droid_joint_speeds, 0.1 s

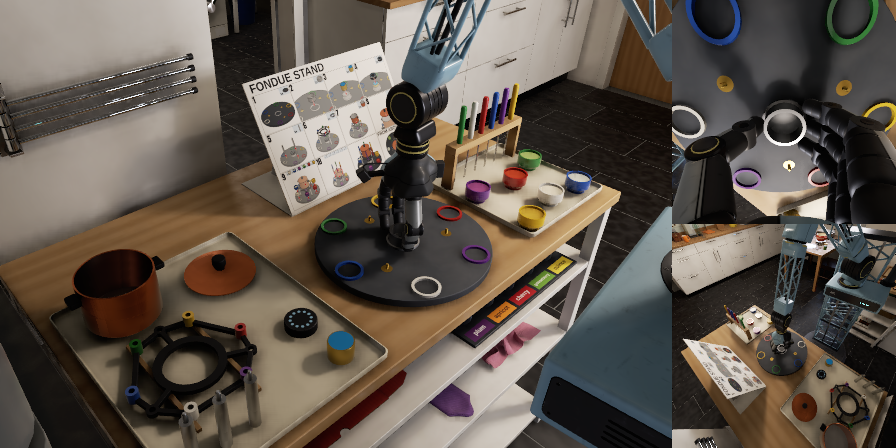R joints 23 45 8 118 -19 17 40, 606 -166 50, 3 -1 -100, 77 -64 3, 54, tips 0 -38 176, 30 33 178, 0 39 179, -30 32 178. Torso joints 644. Camera 71 637 727, 55 -61 -57, -74 -67 0

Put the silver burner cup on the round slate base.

[0.00, 0.00, 0.00, 0.00, 0.00, 0.00, 0.00, 0.63, 0.000, 0.000, 0.000, 0.000, 0.014, 0.000, 0.000, 0.000, 0.000, 0.000, 0.014, 0.001, 0.000]
